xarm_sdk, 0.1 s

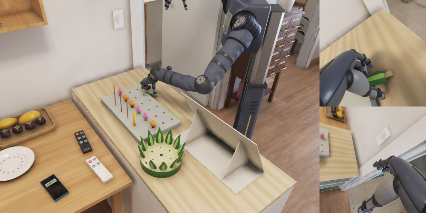R 402 -181 455, 0 0 -100, 100 0 0, 96, tips 15 -12 123, 21 106 124, 4 106 125, -13 107 122, -28 104 102. L 533 106 34, -9 -8 -99, -63 77 0, 45, tips 16 -4 127, 15 -85 126, 6 -43 74, -10 -40 66, -21 -39 60. Base. Camera 412 1485 959, 4 -80 -60, -100 -6 2
right.set_servo_cartesian([402.3, -181.0, 455.1, -180.0, 0.0, 90.0])
right.set_gripper_position(850)
right.move_thumb(14.9, -12.0, 123.1)
right.move_index(21.1, 105.7, 124.2)
right.move_middle(3.9, 106.2, 125.3)
right.move_ring(-12.5, 106.7, 121.6)
right.move_little(-28.2, 104.4, 102.2)
left.set_servo_cartesian([532.5, 105.5, 34.1, -179.8, -6.7, -140.8])
left.set_gripper_position(400)
left.move_thumb(15.5, -4.1, 126.8)
left.move_index(15.1, -85.1, 125.6)
left.move_middle(6.2, -43.4, 73.8)
left.move_ring(-9.5, -40.1, 65.9)
left.move_little(-21.4, -38.9, 59.7)
base.move(0.0, 0.0, 0.0)

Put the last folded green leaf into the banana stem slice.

right.set_servo_cartesian([402.2, -181.0, 455.2, -180.0, 0.0, 90.0])
left.set_servo_cartesian([532.6, 105.5, 30.9, -179.8, -6.8, -140.7])
left.set_gripper_position(361)
left.move_thumb(15.3, -5.0, 124.3)
left.move_index(15.1, -74.5, 125.6)
left.move_middle(6.2, -43.5, 73.7)
left.move_ring(-9.6, -40.3, 65.4)
left.move_little(-21.0, -38.9, 59.4)
